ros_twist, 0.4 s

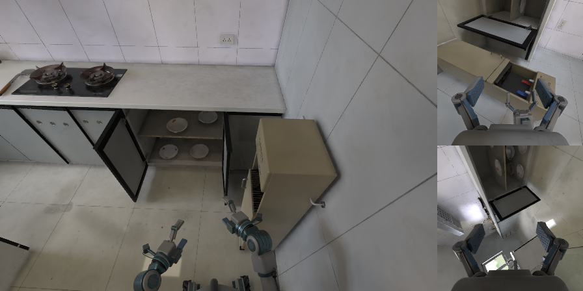R 423 -51 431, 76 47 -44, -51 1 -86, 96. L 355 122 400, 82 -43 -37, 42 3 91, 96. Base. Camera 83 -5 1235, 66 -5 -75, -7 -100 0

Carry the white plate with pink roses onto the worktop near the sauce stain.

right_twist: {linear: {x: -0.001, y: -0.004, z: 0.000}, angular: {x: 0.00, y: 0.00, z: 0.00}}
right_gripper: {position: 0.096}
left_twist: {linear: {x: -0.001, y: -0.004, z: 0.001}, angular: {x: 0.00, y: 0.00, z: 0.00}}
left_gripper: {position: 0.096}
cmd_vel: {linear: {x: 0.019, y: 0.013}, angular: {z: -0.010}}
